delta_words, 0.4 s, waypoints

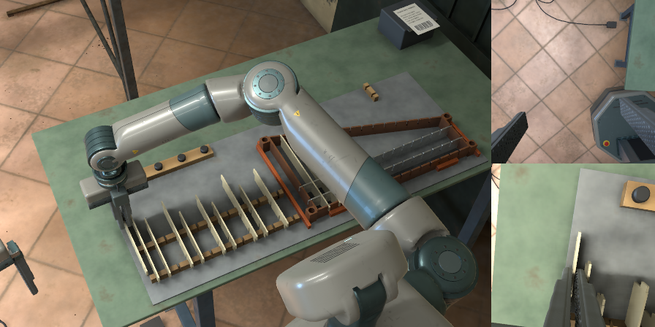R -272 1220 791, -1 100 1, 90 0 44, 6. L -428 1019 483, 0 100 0, 79 0 62, 128. Base. Camera 1257, 0 79 62, 100 0 0

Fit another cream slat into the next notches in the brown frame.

R right 6 near 11 tipaway 0 open 2 L right 0 tipaway 0 B500500500
